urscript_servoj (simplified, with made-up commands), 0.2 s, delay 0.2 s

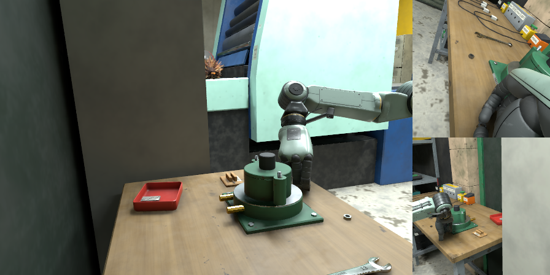R joints 15 13 88 37 -94 -68, 555 10 817, -9 5 -99, 49 87 0, 0, tips 22 42 128, 25 69 130, 8 52 81, -13 48 72. Torso joints 693. Camera 896 643 1110, -14 -97 -21, -99 15 -5
servoj([0.2548, 0.2209, 1.5319, 0.6477, -1.6436, -1.1931])
rq_move(255)
set_thumb([0.022, 0.042, 0.128])
set_index([0.025, 0.069, 0.130])
set_middle([0.008, 0.052, 0.081])
set_ring([-0.013, 0.048, 0.072])
set_torso([0.693])

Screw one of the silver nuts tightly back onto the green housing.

servoj([0.2547, 0.2210, 1.5408, 0.6475, -1.6506, -1.1877])
set_thumb([0.023, 0.047, 0.126])
set_index([0.026, 0.062, 0.128])
set_middle([0.008, 0.053, 0.077])
set_ring([-0.013, 0.050, 0.069])
